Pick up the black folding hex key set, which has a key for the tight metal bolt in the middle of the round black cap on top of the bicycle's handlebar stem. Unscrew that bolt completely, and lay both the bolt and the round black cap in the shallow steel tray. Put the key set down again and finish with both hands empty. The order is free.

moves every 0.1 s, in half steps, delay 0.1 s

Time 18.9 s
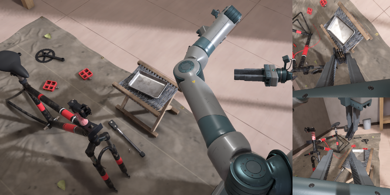C554 R602751463404520519526536589045e704776385 L556748490452588503583544534028e540702419

R445522492501502494500 L523498454511452495500e484458499
R444520491 L522498452511452495500e484460499
R444518491502504496500 L519496452509450496500e487456499
R444514491 L518496450510450497500e487460499
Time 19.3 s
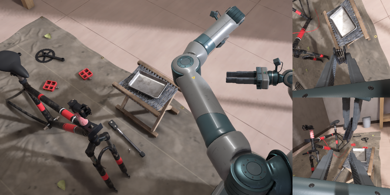C554 R593754462405522520527535589045e699777384 L560747482455589497572539557028e537695419

R444512491500504497500 L517494448509450499500e490462500
R444510491499502496500 L516496447508450501500e488462497
R441510490501502494500 L516494447507450503500e490462497
R443508489 L514496448507452503500e492466499
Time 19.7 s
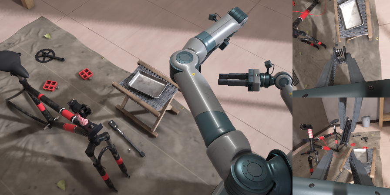C554 R585755460405524522529535589045e692778383 L563746474457589490553535577028e534690419

R449506490502502496500e473500500 L512496455505458504500e493466497
R458504493e472498495 L506498464504466502500e496466498
R469504495 L504498478501478502500e499470498
R479504495 Le503484500
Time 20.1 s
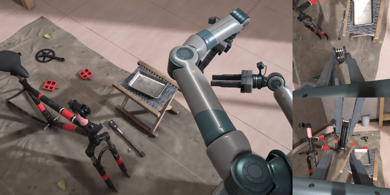C554 R577756459406525523531533589045e687778384 L565745467458589483534533588028e533684418

R489504498
hold
hold
hold
